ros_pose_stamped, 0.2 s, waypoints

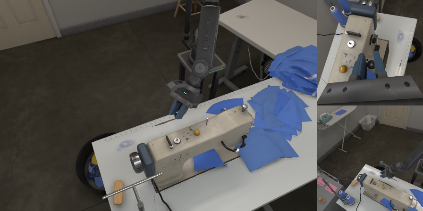R 317 350 276, 62 27 -74, 40 -92 0, 20. Camera 571 818 973, -23 -59 -77, -92 39 -2
pose: {position: {x: 0.3167, y: 0.3505, z: 0.2756}, orientation: {x: -0.912, y: -0.192, z: -0.354, w: 0.075}}
gripper: {position: 0.0197}

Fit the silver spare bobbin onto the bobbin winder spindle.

pose: {position: {x: 0.3179, y: 0.3919, z: 0.2826}, orientation: {x: -0.898, y: -0.251, z: -0.349, w: 0.098}}
gripper: {position: 0.0000}
